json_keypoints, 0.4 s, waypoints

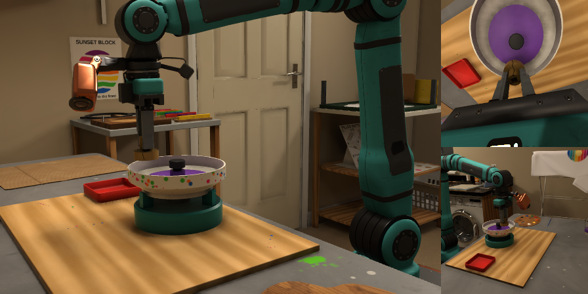R 570 -342 174, 1 0 -100, 54 84 1, 23. Camera 1222 253 316, -83 -54 -18, -54 84 -2
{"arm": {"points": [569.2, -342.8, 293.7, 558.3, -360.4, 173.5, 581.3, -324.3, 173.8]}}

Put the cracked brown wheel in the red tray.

{"arm": {"points": [494.3, -497.0, 288.3, 484.3, -513.3, 168.4, 504.6, -481.4, 168.3]}}
